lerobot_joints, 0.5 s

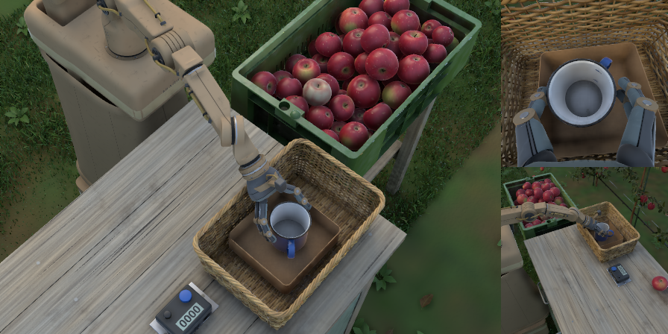R joints 12 76 36 8 24 66, 654 -109 244, 74 -7 -67, -10 -99 0, 94, tips 0 -57 122, 10 52 124, -10 51 123. Torso joints 483. Camera 993 -623 1436, -35 40 -85, 75 66 1
{"j1.pos": 12.3, "j2.pos": 76.0, "j3.pos": 36.3, "j4.pos": 8.4, "j5.pos": 23.8, "j6.pos": 66.3, "grip.pos": 89, "thumb_x.pos": 0.0, "thumb_y.pos": -57.0, "thumb_z.pos": 122.0, "index_x.pos": 9.7, "index_y.pos": 51.6, "index_z.pos": 123.5, "middle_x.pos": -9.7, "middle_y.pos": 51.3, "middle_z.pos": 123.4, "t1.pos": 483.3}

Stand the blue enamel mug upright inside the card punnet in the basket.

{"j1.pos": 12.3, "j2.pos": 52.3, "j3.pos": 66.7, "j4.pos": 6.0, "j5.pos": 17.5, "j6.pos": 72.2, "grip.pos": 100, "thumb_x.pos": 0.0, "thumb_y.pos": -63.4, "thumb_z.pos": 122.4, "index_x.pos": 9.7, "index_y.pos": 62.4, "index_z.pos": 123.3, "middle_x.pos": -9.7, "middle_y.pos": 62.2, "middle_z.pos": 123.2, "t1.pos": 483.3}
